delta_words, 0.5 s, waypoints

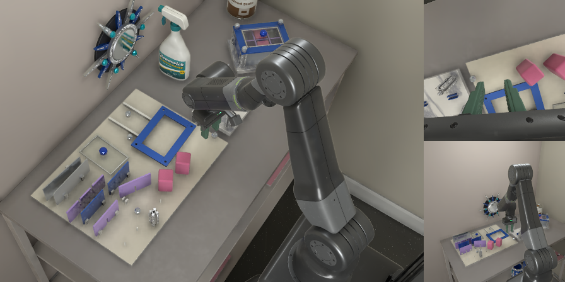R 95 1302 897, 0 100 0, -70 0 -71, 32. Base. Camera 1445, 6 83 55, 100 -8 0

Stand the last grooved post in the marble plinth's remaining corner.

R left 108 near 167 cw 8
